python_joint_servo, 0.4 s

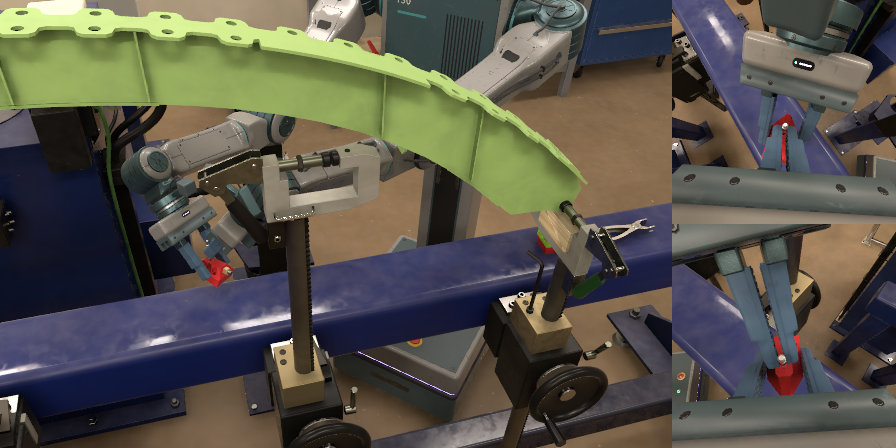R joints 63 2 42 45 -97 99, 822 -125 120, 9 68 -72, 100 -6 7, 39. L joints 71 -19 32 24 -84 -64, 817 -122 161, 15 -57 -81, -99 -14 -8, 4. Torso joints 779. Camera 1435 499 936, -66 -39 -65, -51 86 0
right.servo_j([1.100, 0.038, 0.732, 0.780, -1.685, 1.720])
right.gripper.move(0.039)
left.servo_j([1.247, -0.339, 0.551, 0.425, -1.462, -1.122])
left.gripper.move(0.004)
torso.move(0.779)

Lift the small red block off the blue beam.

right.gripper.move(0.029)
left.servo_j([1.249, -0.338, 0.535, 0.420, -1.457, -1.125])
left.gripper.move(0.000)
